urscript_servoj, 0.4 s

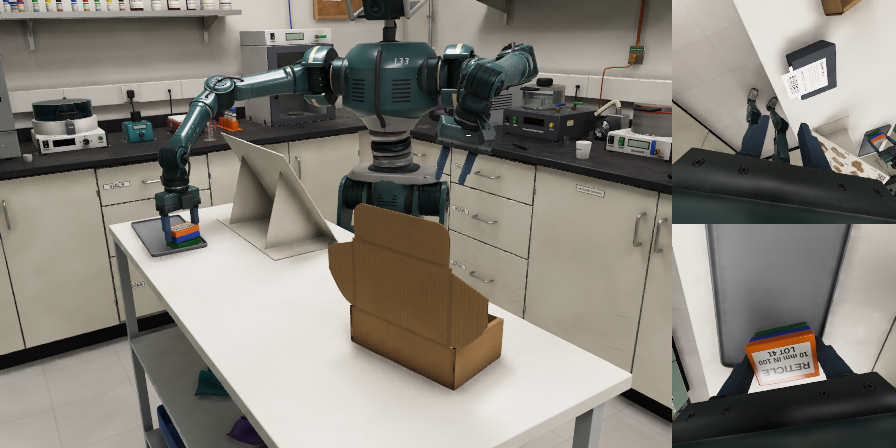R joints 85 48 -117 57 -75 63 -63, 535 -441 37, -1 0 -100, -93 37 1, 75. L joints 102 34 -111 48 -55 92 -151, 579 286 250, -15 -30 -94, 32 -92 24, 40. Torso joints 485. Base. Camera 1786 485 555, -89 -34 -32, -35 94 -3
servoj([1.4794, 0.8406, -2.0482, 0.9934, -1.3083, 1.0946, -1.0935]) # right
rq_move(82) # right
servoj([1.7807, 0.5969, -1.9322, 0.8344, -0.9534, 1.6058, -2.6380]) # left
rq_move(161) # left
set_torso([0.485])
set_base([0.000, 0.000, 0.0000])

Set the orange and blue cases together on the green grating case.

servoj([1.4651, 0.8328, -2.0451, 0.9790, -1.3056, 1.0872, -1.0994]) # right
rq_move(47) # right
set_base([0.000, 0.000, 0.0002])
